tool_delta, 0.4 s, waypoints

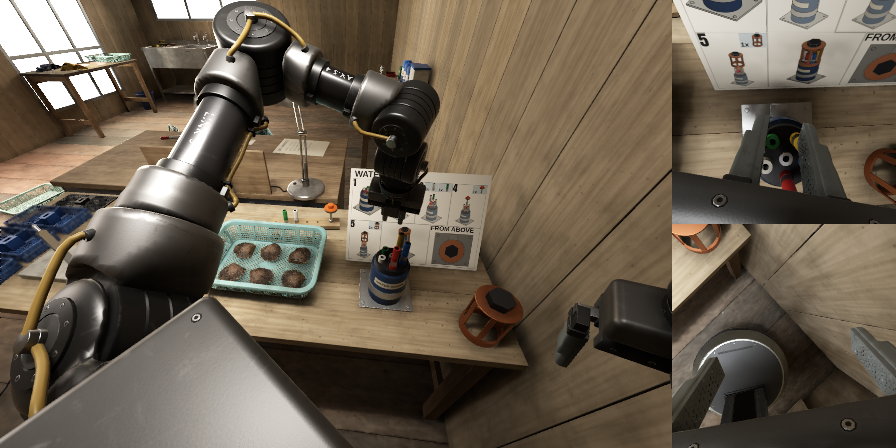R 301 274 79, 30 95 0, 78 -25 -57, 110. L 140 383 470, 14 92 36, 94 -1 -35, 26. Head 40 41. Camera 633, 0 65 76, 100 0 0

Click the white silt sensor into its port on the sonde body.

R500499500500500500500 L541361541505500488500
